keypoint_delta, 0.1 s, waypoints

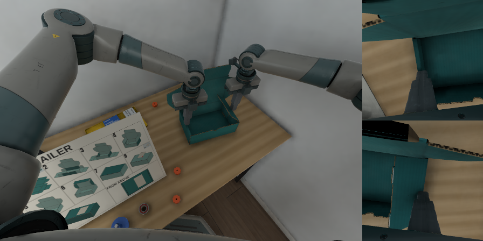R 246 578 510, 1 100 0, 95 -1 30, 0. L 25 595 439, -6 100 -1, 95 6 30, 0. Base. Head 5 53. Camera 1484, 0 80 60, 100 0 0

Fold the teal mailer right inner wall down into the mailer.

R495508499494499498502499501 L498512500506500500497499498 E499500
